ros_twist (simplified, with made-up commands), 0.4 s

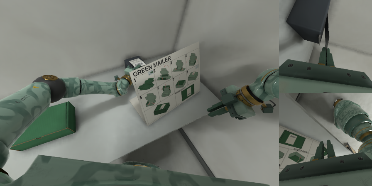R 371 -274 146, -1 38 -93, -100 -1 0, 11. L 674 69 100, 92 -39 -3, 4 3 100, 0. Base. Head 6 54. Camera 141 7 558, 58 6 -81, 11 -99 0

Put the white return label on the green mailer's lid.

right_twist: {linear: {x: 0.000, y: 0.000, z: 0.000}, angular: {x: 0.00, y: 0.00, z: 0.00}}
right_gripper: {position: 0.011}
left_twist: {linear: {x: -0.021, y: -0.014, z: 0.188}, angular: {x: 0.00, y: 0.00, z: 0.00}}
left_gripper: {position: 0.000}
cmd_vel: {linear: {x: 0.000, y: 0.000}, angular: {z: 0.000}}
head: {pan: 0.00, tilt: 0.00}
